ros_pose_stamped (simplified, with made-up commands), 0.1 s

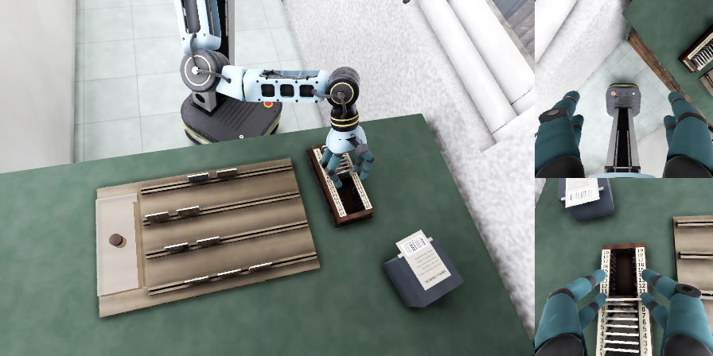R 612 -377 91, 50 -30 -81, -64 -76 -12, 45, tips 19 -31 131, 19 31 131, -19 31 131, -19 -32 131. L 494 -4 336, 0 0 -100, 0 -100 0, 112, tips 19 66 131, 19 -66 131, -19 -66 131, -19 66 131. Base. Camera 556 -771 759, -14 38 -92, 84 54 10
right_pose: {position: {x: 0.6117, y: -0.3772, z: 0.0908}, orientation: {x: 0.888, y: -0.344, z: 0.302, w: 0.050}}
right_gripper: {position: 0.0454}
right_thumb: {thumb_x: 0.0186, thumb_y: -0.0311, thumb_z: 0.1308}
right_index: {index_x: 0.0186, index_y: 0.0305, index_z: 0.1310}
right_middle: {middle_x: -0.0186, middle_y: 0.0307, middle_z: 0.1313}
right_ring: {ring_x: -0.0186, ring_y: -0.0321, ring_z: 0.1308}
left_pose: {position: {x: 0.4938, y: -0.0042, z: 0.3355}, orientation: {x: -1.000, y: 0.000, z: 0.001, w: 0.001}}
left_gripper: {position: 0.1117}
left_thumb: {thumb_x: 0.0186, thumb_y: 0.0661, thumb_z: 0.1310}
left_index: {index_x: 0.0186, index_y: -0.0661, index_z: 0.1310}
left_middle: {middle_x: -0.0186, middle_y: -0.0661, middle_z: 0.1310}
left_ring: {ring_x: -0.0186, ring_y: 0.0661, ring_z: 0.1310}
base: {forward: 0.0000, left: 0.0000, turn_left: 0.000}

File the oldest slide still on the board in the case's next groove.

right_pose: {position: {x: 0.6160, y: -0.3724, z: 0.0777}, orientation: {x: 0.894, y: -0.332, z: 0.287, w: 0.090}}
right_gripper: {position: 0.0519}
right_thumb: {thumb_x: 0.0186, thumb_y: -0.0341, thumb_z: 0.1308}
right_index: {index_x: 0.0186, index_y: 0.0345, index_z: 0.1310}
right_middle: {middle_x: -0.0186, middle_y: 0.0312, middle_z: 0.1303}
right_ring: {ring_x: -0.0186, ring_y: -0.0307, ring_z: 0.1308}
left_pose: {position: {x: 0.4938, y: -0.0042, z: 0.3355}, orientation: {x: -1.000, y: 0.000, z: 0.001, w: 0.000}}
base: {forward: 0.0001, left: 0.0001, turn_left: 0.000}
